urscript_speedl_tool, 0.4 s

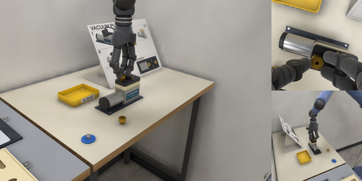R -38 312 836, 0 100 0, 45 0 89, 19, tips 0 -22 175, 15 21 178, -15 18 177. Base. Camera 444, 2 42 91, 100 -5 0

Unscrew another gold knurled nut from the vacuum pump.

speedl(in_tool([0.005, -0.001, -0.003, 0.01, 0.01, 1.88]), a=5)
rq_move(219)
set_thumb([0.000, -0.003, 0.001])
set_index([0.000, 0.005, 0.000])
set_middle([0.000, 0.008, 0.002])
set_base([0.000, 0.000, 0.000])
